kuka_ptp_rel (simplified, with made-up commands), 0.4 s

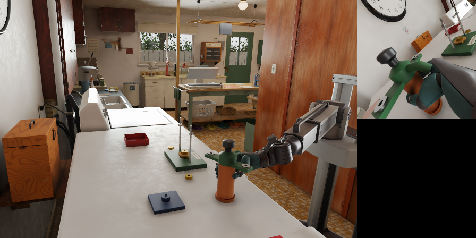R joints -37 84 153 -74 -35 161, 750 423 1033, 73 63 -27, 65 -76 -1, 48, tips 15 16 122, 22 79 123, 4 80 123, -13 80 120, -28 75 108. Torso joints 618. Base. Camera 1054 1158 1414, -18 -95 -25, -98 18 2

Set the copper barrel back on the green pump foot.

PTP_REL {A1 0.76, A2 3.96, A3 -4.9, A4 9.93, A5 -5.16, A6 -7.40}
GRIP(33.0)
SET_thumb({thumb_x -0.4, thumb_y 0.6, thumb_z -1.7})
SET_little({little_x 0.8, little_y -2.7, little_z -0.3})
